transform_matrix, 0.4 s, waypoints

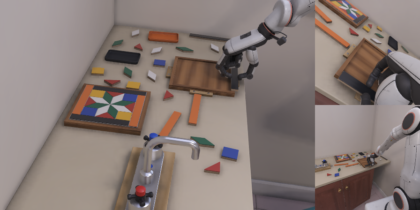R 624 -9 21, -1 1 -100, 97 25 0, 8, tips 25 45 155, 26 85 157, 9 64 89, -14 61 80, -32 59 72. Base. Camera 395 1387 768, 29 -79 -54, -92 -39 7
matrix: -0.253 0.967 -0.008 0.624 0.967 0.253 0.013 -0.009 0.015 -0.004 -1.000 0.021; gripper: 0.008; thumb: 0.025 0.045 0.155; index: 0.026 0.085 0.157; middle: 0.009 0.064 0.089; ring: -0.014 0.061 0.080; little: -0.032 0.059 0.072
base: 0.000 0.000 0.000

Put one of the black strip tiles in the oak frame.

matrix: -0.254 0.967 -0.013 0.621 0.967 0.254 0.013 -0.008 0.016 -0.009 -1.000 0.015; gripper: 0.011; thumb: 0.024 0.042 0.155; index: 0.025 0.088 0.157; little: -0.031 0.060 0.073
